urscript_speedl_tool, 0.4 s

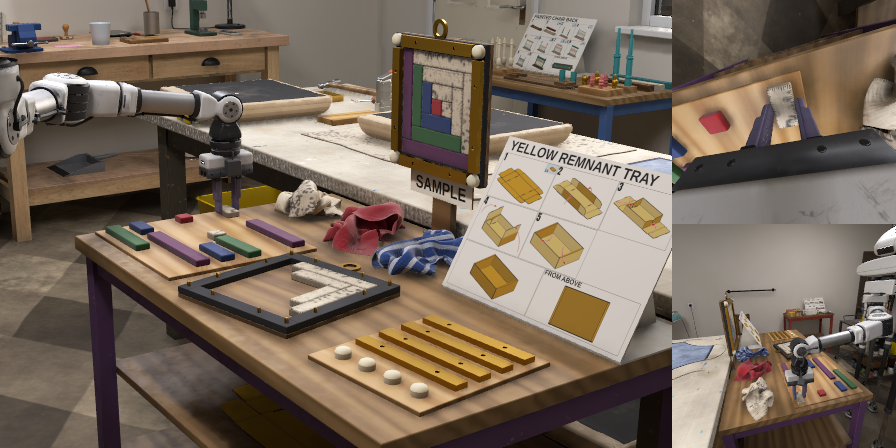R -242 613 2252, 0 100 1, 85 0 53, 31. Base. Camera 642, 0 28 96, 100 0 0

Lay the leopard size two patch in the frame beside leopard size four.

speedl(in_tool([0.000, 0.000, -0.022, 0.00, 0.00, 0.00]), a=5)
rq_move(255)
set_base([0.000, 0.000, 0.000])
